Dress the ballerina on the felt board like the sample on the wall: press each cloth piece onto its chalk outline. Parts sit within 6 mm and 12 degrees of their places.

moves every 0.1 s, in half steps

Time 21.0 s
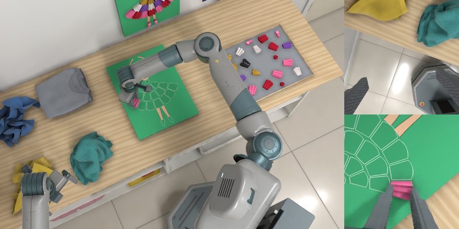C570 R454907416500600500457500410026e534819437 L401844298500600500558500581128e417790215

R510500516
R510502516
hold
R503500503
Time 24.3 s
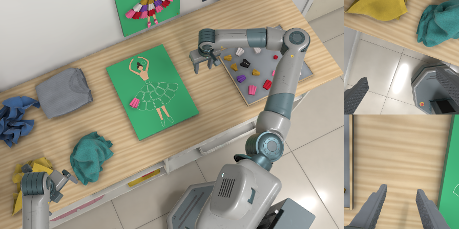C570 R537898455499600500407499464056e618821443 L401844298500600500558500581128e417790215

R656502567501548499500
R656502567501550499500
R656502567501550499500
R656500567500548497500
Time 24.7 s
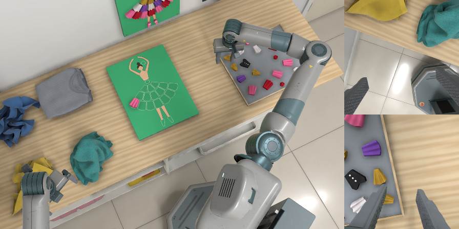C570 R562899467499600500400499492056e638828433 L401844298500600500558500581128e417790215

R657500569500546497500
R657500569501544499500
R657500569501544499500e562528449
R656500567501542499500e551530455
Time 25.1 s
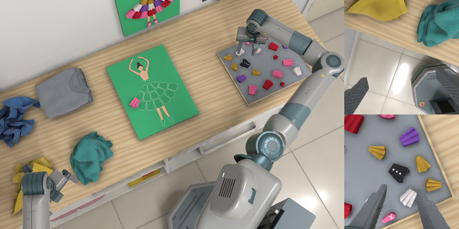C570 R588899479499600500401499517056e652833424 L401844298500600500558500581128e417790216

R656502567501540499500e538524465
R654506566501536499500e531520469
R644514562501532499500e521512479
R627524556501528499500e511508489
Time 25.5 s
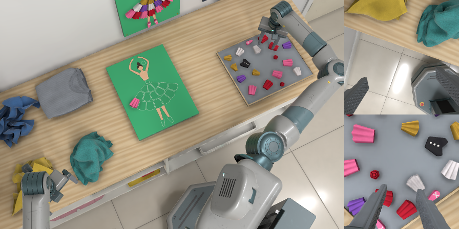C570 R613901489499600500407499537056e658837418 L401844298500600500558500581128e416790216

R595534541501520499500e506504494
R562540528501514499500e500502500
R531530514
R513514507503504497500
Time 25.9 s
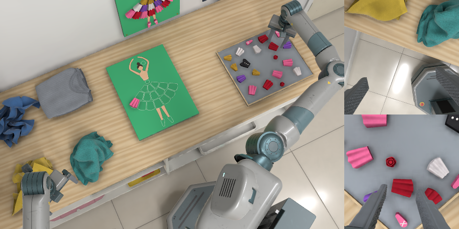C570 R623907494499600499410500545056e659837417 L401844298500600500558500581128e417790216

R503502500
hold
hold
hold
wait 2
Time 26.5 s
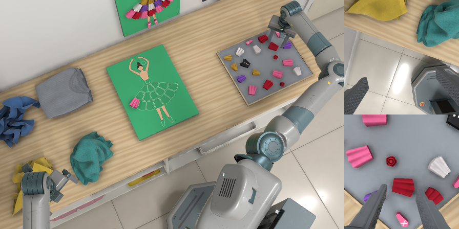C570 R623907494500600500411500545056e659837417 L401844298500600500558500581128e417790216

R499496496
R497496494
hold
hold
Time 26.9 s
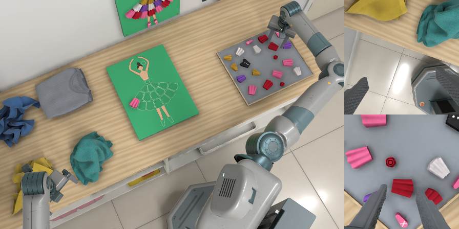C570 R623907494500600500411500545056e659837417 L401844298500600500558500581128e417790216

hold
R499514499500502500500
R499530499
R499538499500504500500
R499532499
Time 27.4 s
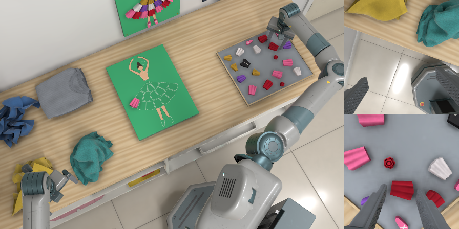C570 R623911494500600500411500546056e658837417 L401844298500600500558500581128e417790216

R500520497
R499508499501500501482
hold
hold
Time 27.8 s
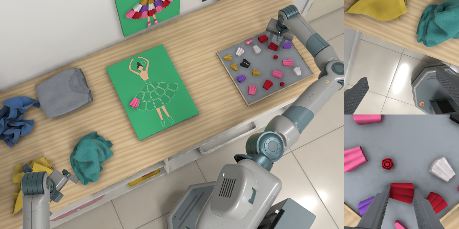C570 R623914494500600500412500547043e658837417 L401844298500600500558500581128e417790216

hold
hold
R501498499500500500494
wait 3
R500498497
R500488497
R500470497
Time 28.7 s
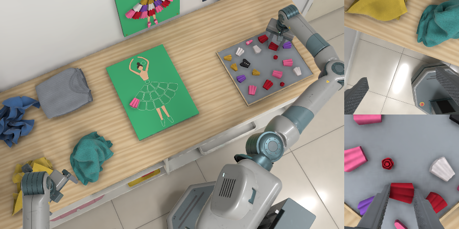C570 R623913494500600500411500546043e658837417 L401844298500600500558500581128e417790216

R494448494500498500500e499504501
R486430489500494500500
R463430477500486500500
R431440462500478500500
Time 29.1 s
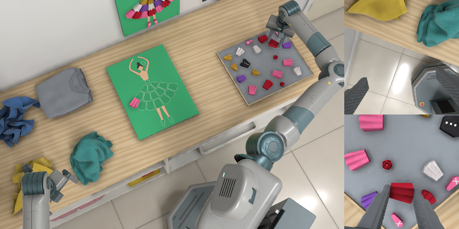C570 R619903492500600501409500542043e659837417 L401844298500600500558500581128e417790216

R397456445499470499500
R373472432499464499500e480492520
R360484425499460501500e473488527
R354492423499456501500e465490533
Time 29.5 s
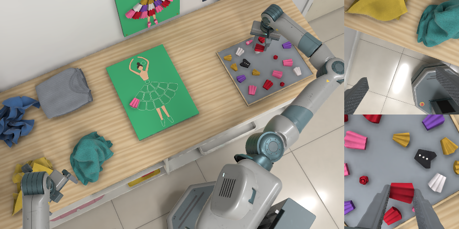C570 R599899482501600501403501523043e657836419 L401844298500600500558500581128e417790216

R353496421499452501500
R351498420499450501500
R351498420499448501500
R351498420499446501500
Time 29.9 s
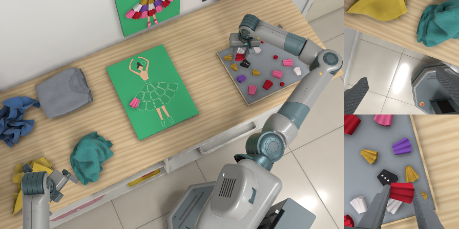C570 R574899470501600501400501495043e649832426 L401844298500600500558500581128e416790216

R351498420499444501500
R351498420499442501500
R351498420497442503500
R353498421499440501500
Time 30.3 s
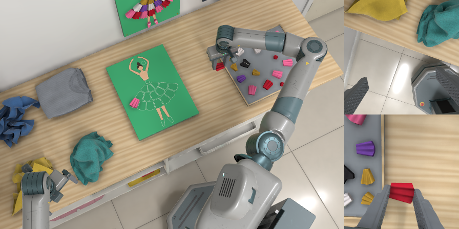C570 R550899457501600501407501463043e634826436 L401844298500600500558500581128e416790216

R353498421499440501500e373458554
R353498421499440501500
R353496421499442501500
R353496421499444501500
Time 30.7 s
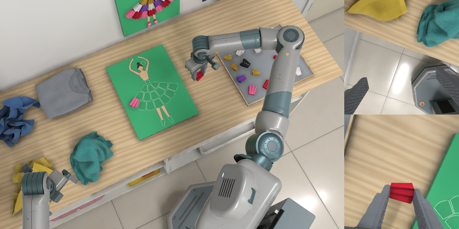C570 R525899445501600500425501434043e612819444 L401844298500600500558500581128e417790215

R353498421499444501500
R354498423500446503500
R354498423500448503500e333478506
R353498421500450503500e335478496
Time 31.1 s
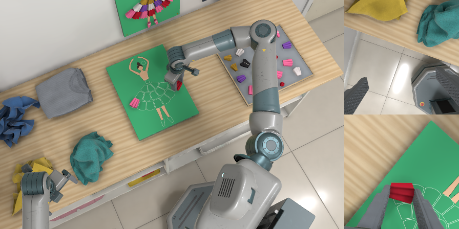C570 R501899433500600500449500414043e586815448 L401844298500600500558500581128e417790215

R353498421499452501500
R354500423499454501500
R358504427500458503500
R368510431501464501500
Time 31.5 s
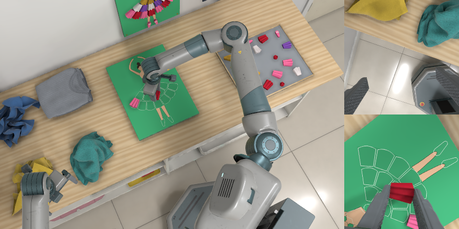C570 R476899420501600500472500404043e559813445 L401844298500600500558500581128e417790215

R391520442501470501500e378512464
R422528456501478501500e411516471
R453528473500486503500e448516482
R479518487
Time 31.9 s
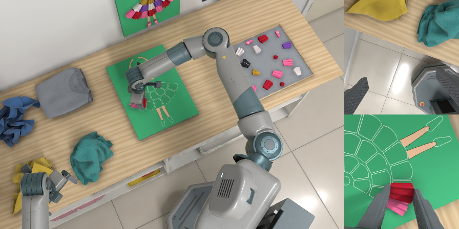C570 R463904413500600500484500401043e542815440 L401844298500600500558500581128e417790215

hold
hold
hold
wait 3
R504498501
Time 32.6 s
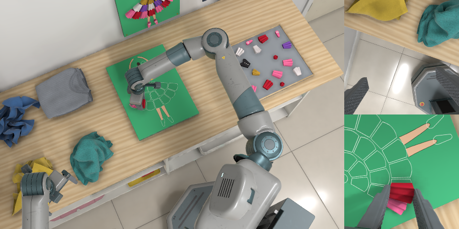C570 R463904413500600500485500401043e541816440 L401844298500600500558500581128e417790215

hold
R504498501
hold
hold
hold
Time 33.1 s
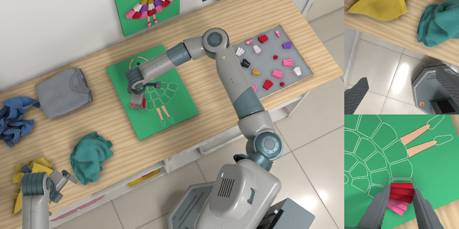C570 R463904413500600500485500401043e542816440 L401844298500600500558500581128e417790215

R503510500
R503520500
R503528500
R501528499
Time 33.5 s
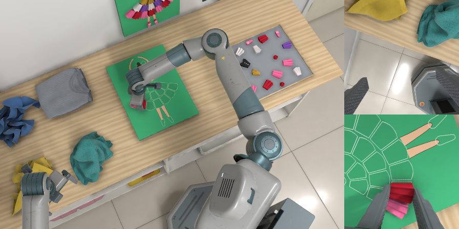C570 R463908414500600500485500401043e541817440 L401844298500600500558500581128e417790215

R501522499
R501516499
hold
hold
